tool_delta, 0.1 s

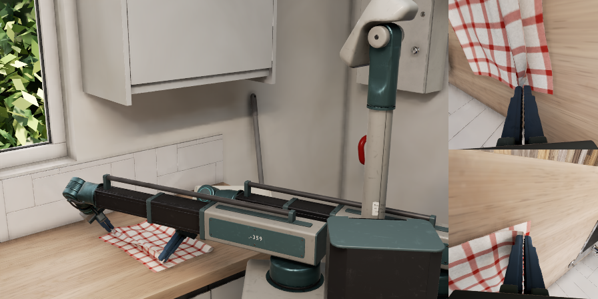R -191 796 1542, -61 78 -13, -64 -58 -50, 2. L -404 798 1768, 28 79 55, -65 58 -50, 2. Camera 1742, 0 28 96, 100 0 0

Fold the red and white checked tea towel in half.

R503509510503500499498 L498516496495501501498
